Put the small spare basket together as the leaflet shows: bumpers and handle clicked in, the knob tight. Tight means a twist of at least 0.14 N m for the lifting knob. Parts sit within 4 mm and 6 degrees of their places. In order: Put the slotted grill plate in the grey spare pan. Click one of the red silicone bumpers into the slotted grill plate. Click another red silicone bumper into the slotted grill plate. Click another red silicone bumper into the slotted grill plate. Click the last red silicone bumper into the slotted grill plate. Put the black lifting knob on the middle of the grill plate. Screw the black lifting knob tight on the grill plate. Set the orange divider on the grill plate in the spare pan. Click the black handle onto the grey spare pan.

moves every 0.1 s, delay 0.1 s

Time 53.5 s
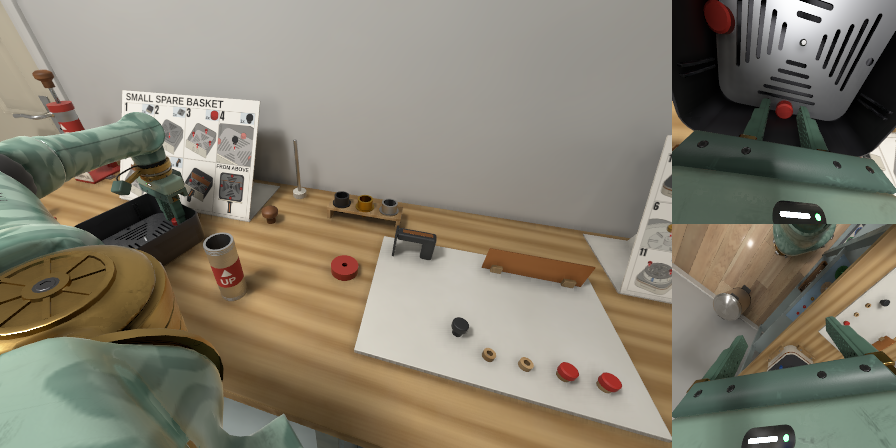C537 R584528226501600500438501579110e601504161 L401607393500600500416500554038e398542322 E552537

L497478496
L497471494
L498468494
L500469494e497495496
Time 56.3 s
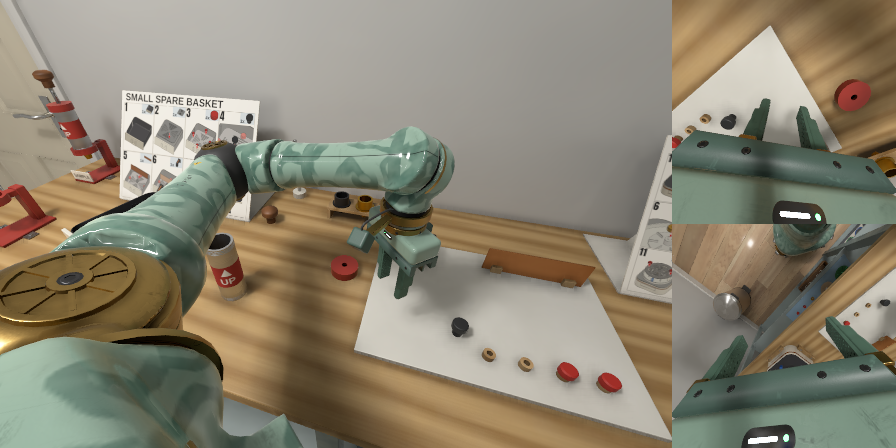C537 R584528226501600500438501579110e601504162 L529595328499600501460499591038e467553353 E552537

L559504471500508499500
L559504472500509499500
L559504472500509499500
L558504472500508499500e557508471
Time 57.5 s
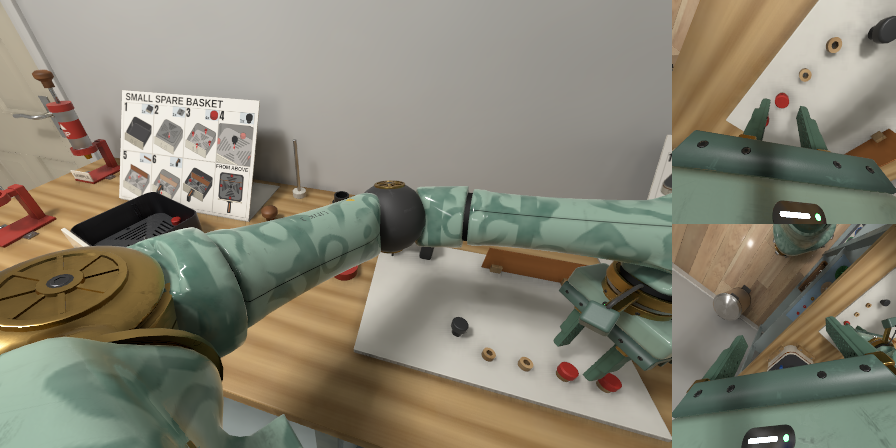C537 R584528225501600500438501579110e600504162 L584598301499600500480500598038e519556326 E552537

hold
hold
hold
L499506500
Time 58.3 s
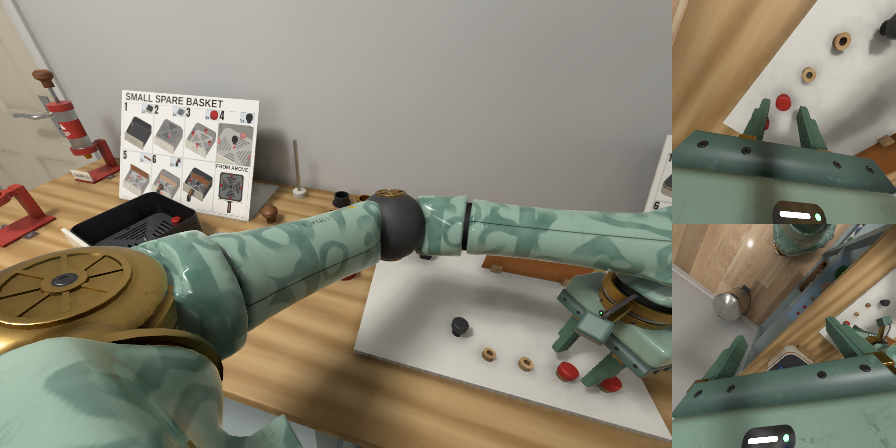C537 R584528225501600500438500579110e600504161 L584604302499600500480500598038e518561326 E552537

L500508500
hold
hold
hold
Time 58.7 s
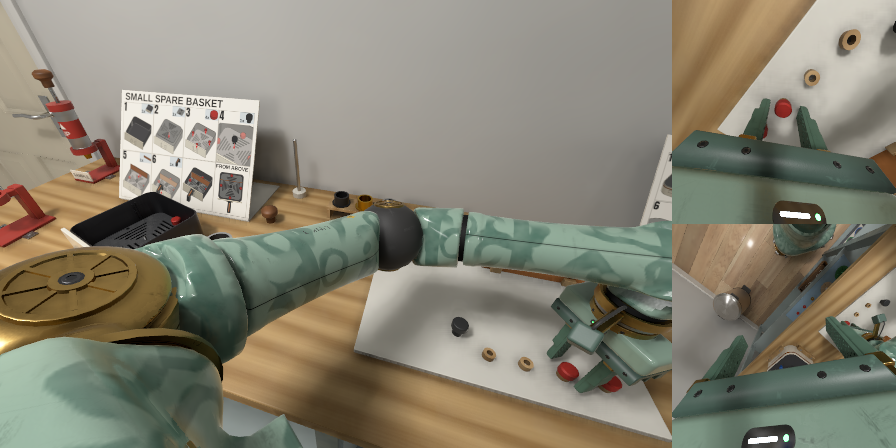C537 R584528225501600500438500579110e600504161 L585607302500600500480500598038e518562325 E552537

L499499500500500499462
hold
L499500500500500500500
hold
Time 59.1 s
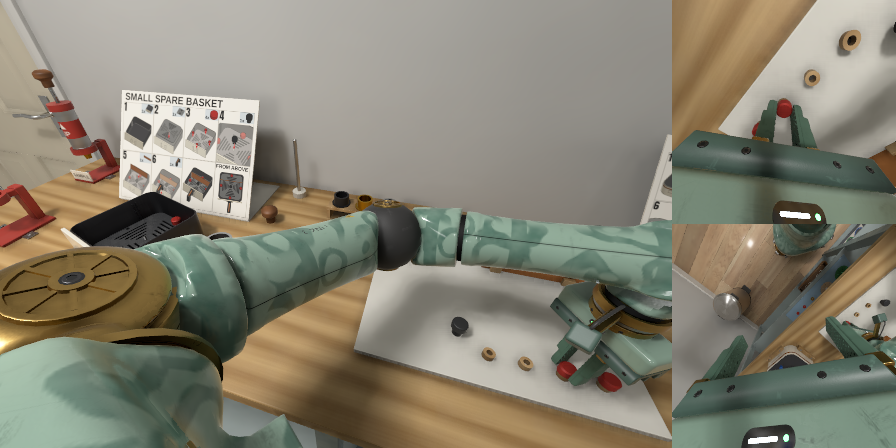C537 R584528225501600500438500579110e600504162 L585607302500600500480500598019e517562326 E552537

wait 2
L500494500
L498487500
L493480502
L484477504
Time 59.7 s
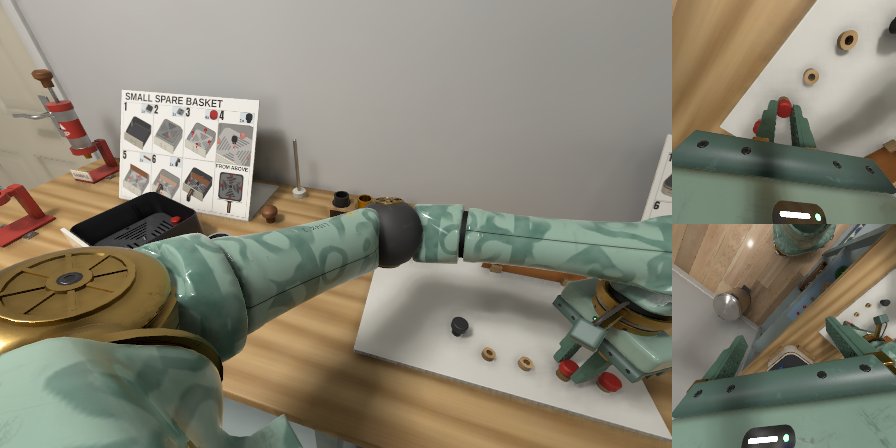C537 R584528225501600500438500579110e600504162 L584603302500600500480500598019e517559327 E552537

L470476508500498500500
L456477513500497501500
L445481516500496501500
L439484518500494501500e450488533
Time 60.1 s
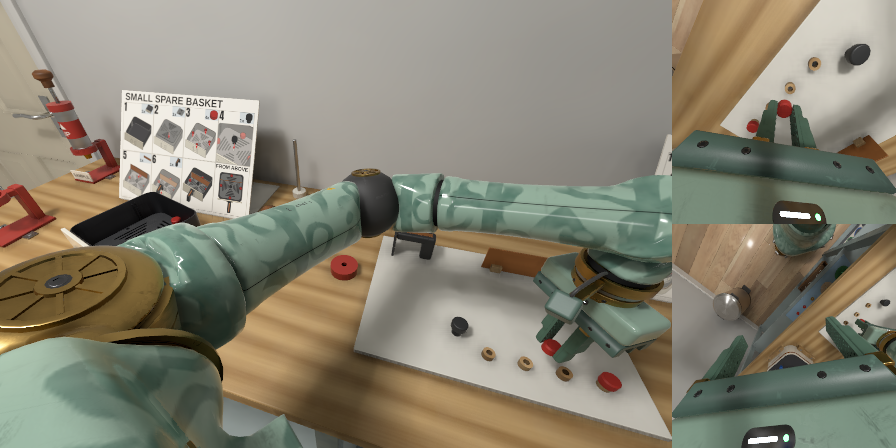C537 R584528225500600500438500579110e600504161 L570594306501600501477500597019e504552340 E552537

L436486518499493501500e445489530
L436486518499493502500e442487526
L438487518499493502500e443486520
L441487517500493501500e441487515
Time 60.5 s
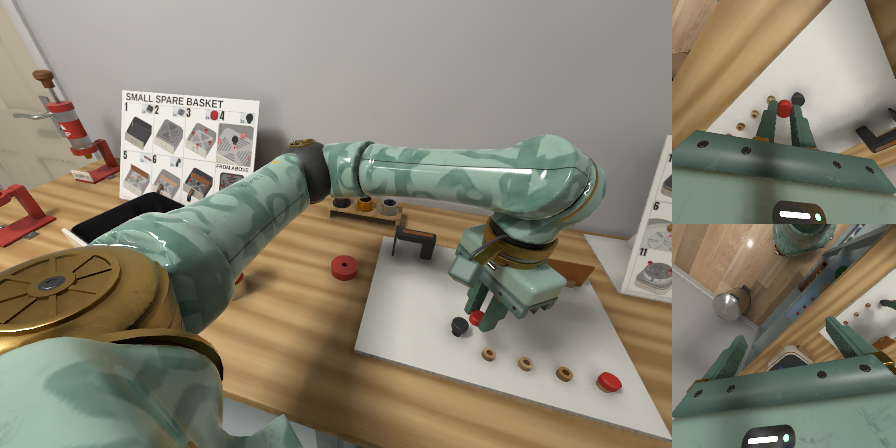C537 R584528226500600500438500579110e601504161 L544588314501600500468500595019e481548351 E552537

L447489515500494501500e447489509
L455490514500495501500e451490505
L464491518500495501500e458492501
L468490525500495501500e457496499
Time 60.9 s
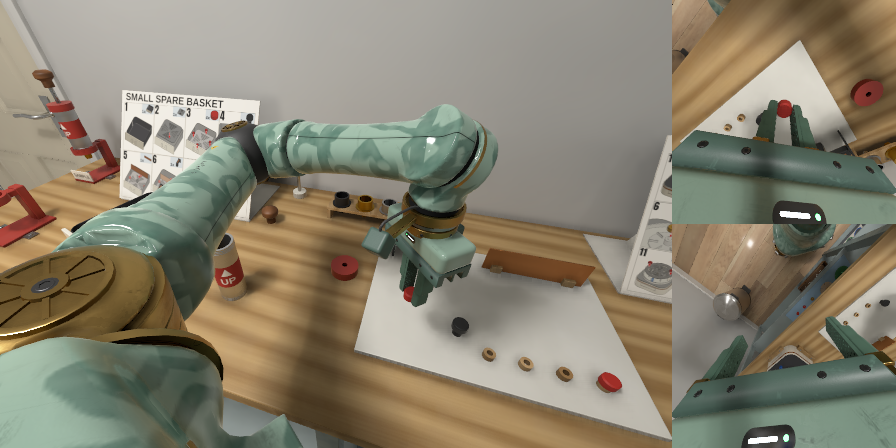C537 R584528225500600500438500579110e601504162 L524584320501600500460500592019e459544354 E552537

L465489533500495501500
L458488539500494501500
L451487540500493500500
L446488538500492500500
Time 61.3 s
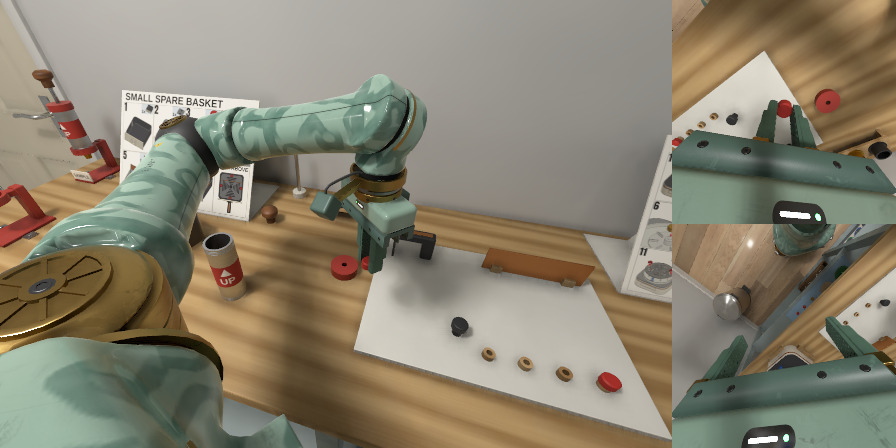C537 R584528225500600500438500579110e601504161 L508579334500600500453500588019e436542350 E552537

L442489533500492500500
L441489527501493501500
L438489520501493501500
L436489515500493501500
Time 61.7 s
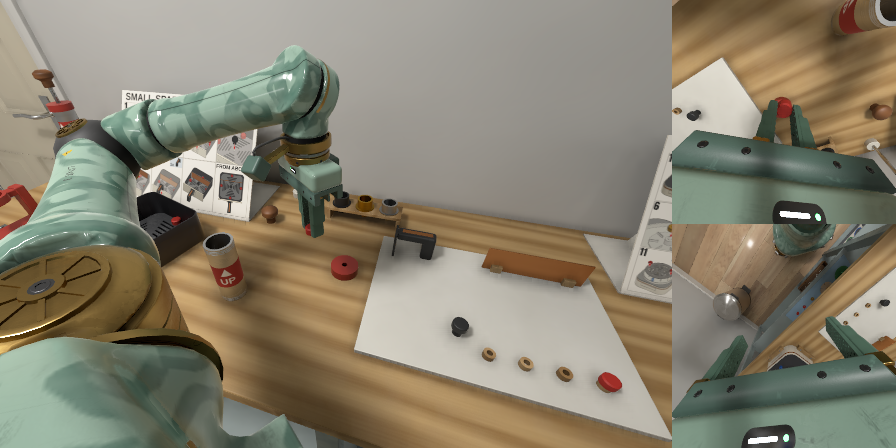C537 R584528225500600500438500579110e601504161 L484575347501600500443500582019e412540337 E552537

L434490510500492500500
L433491505500492500500e457487447
L435491498500493501500e462479442
L437490493501493501500e468479439
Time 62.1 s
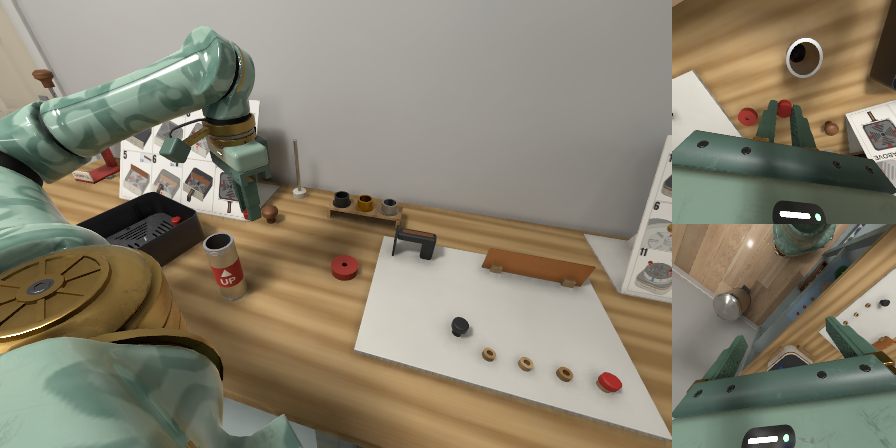C537 R584528225500600500438500579110e601504161 L456571351501600500434501576019e393535315 E552537

L446491490501494501500e477489448
L452494491500495501500e484496457
L454496499500495501500e489502467
L453497507500495500500
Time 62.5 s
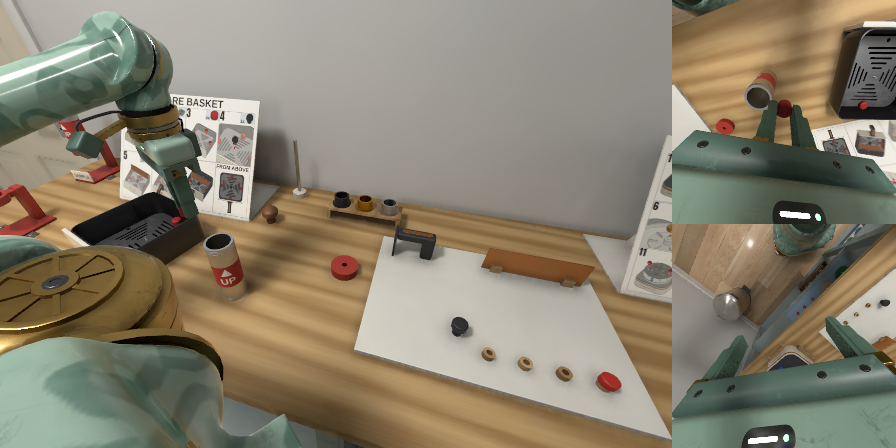C537 R584528226501600500438500579110e601504162 L434568347500600500428500570019e386533296 E552537

L447499514500494500500
L441501517500493501500
L438504518500492501500
L437509519500492501500
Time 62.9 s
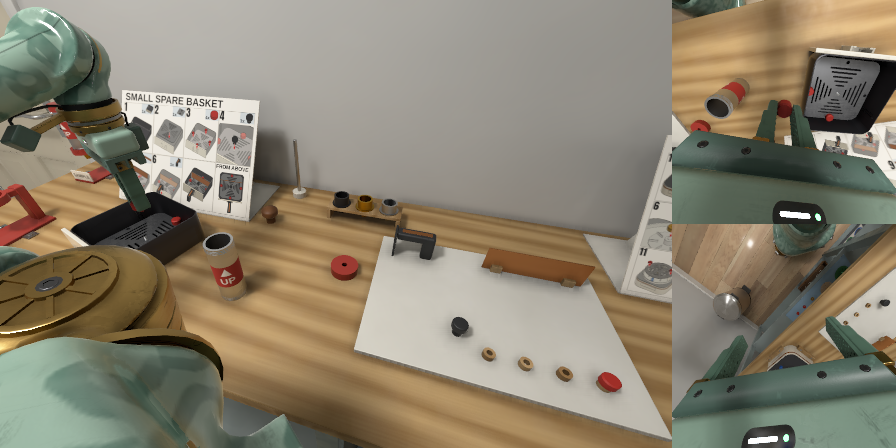C537 R584528225501600500438500579110e601504162 L411567353501600500422501563019e384535290 E552537

L441517518501494501500
L446524517501495501500
L457531513501496502500
L470536510500497502500
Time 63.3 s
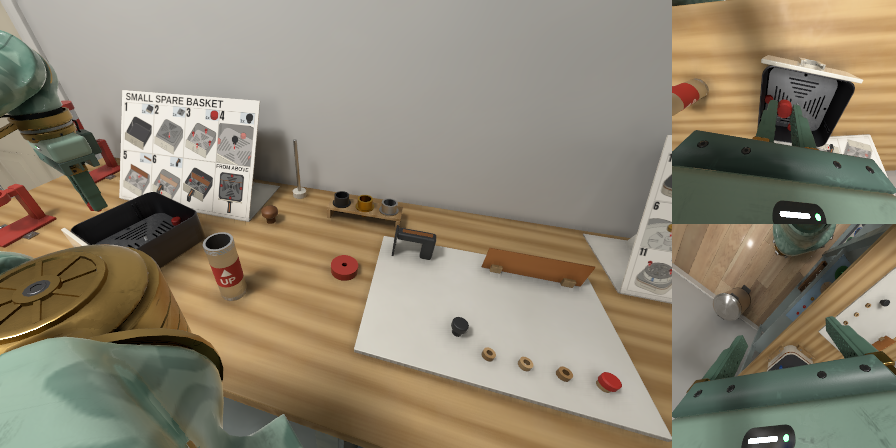C537 R584528225501600500438500579110e601504161 L387575360501600500417501556019e384544292 E552537

L483542507
L493545504
L498541502e504532498
L500533501e505527499
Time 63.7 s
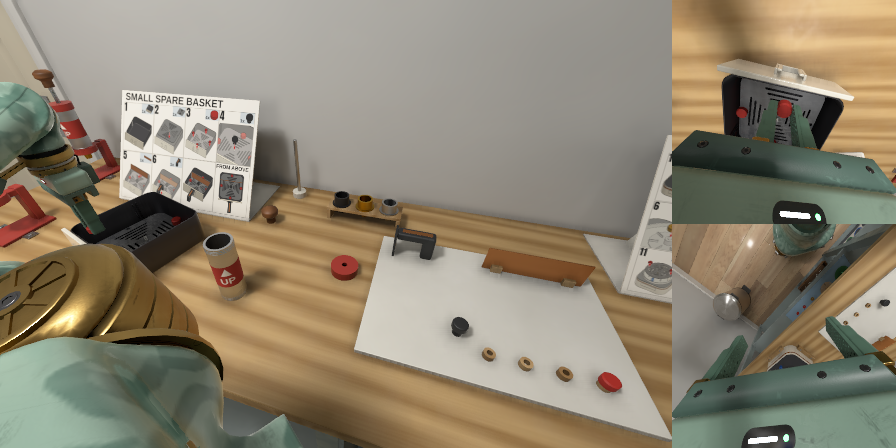C537 R584528225501600500438500579110e601504161 L381593362500600499416500554019e385557292 E552537

L500523500e504518500
L500515500e503513498
L500506500
L500502500
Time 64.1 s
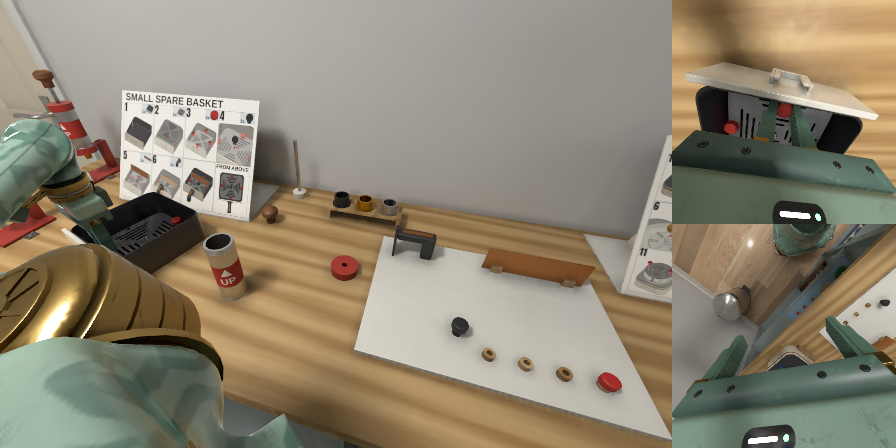C537 R584528225501600500438500579110e601504162 L381602362500600500416500554019e387563292 E552537

hold
hold
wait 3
L499502498
L498505496
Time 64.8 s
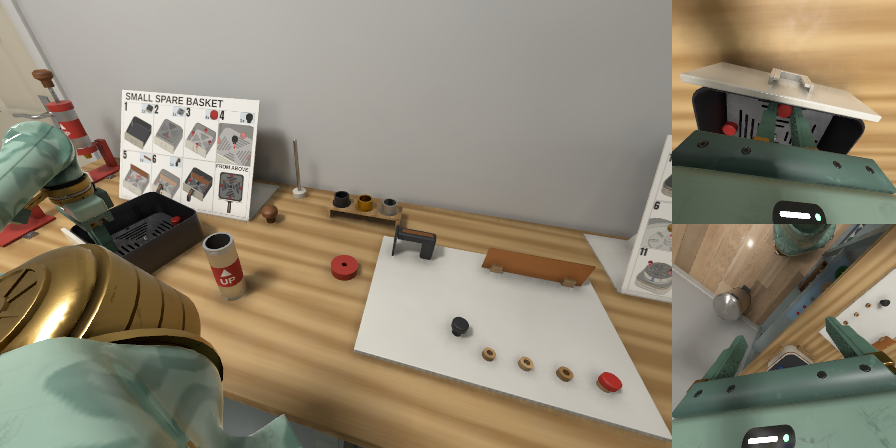C537 R584528225501600500438501579110e601504162 L381603362500600500416500554019e387563292 E552537

L498506495
L498505496501500500500
L498504498
L499505499
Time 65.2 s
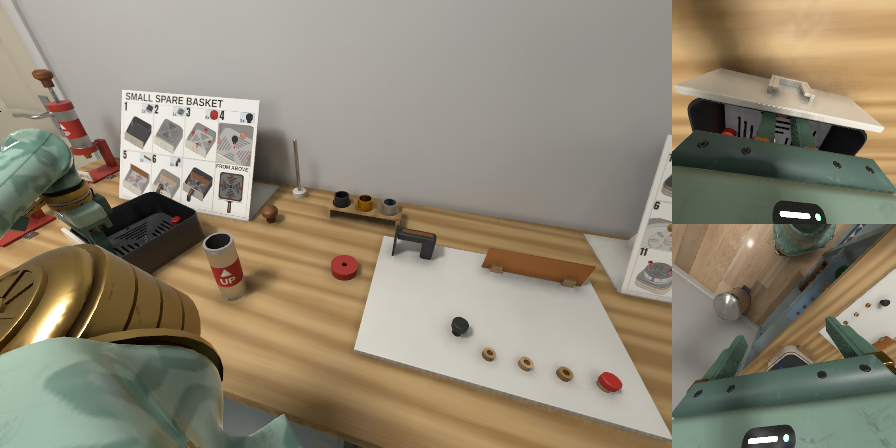C537 R584528225501600500438500579110e601504162 L380605361500600501416500554019e387565290 E552537

L500505500
L500505500
hold
hold
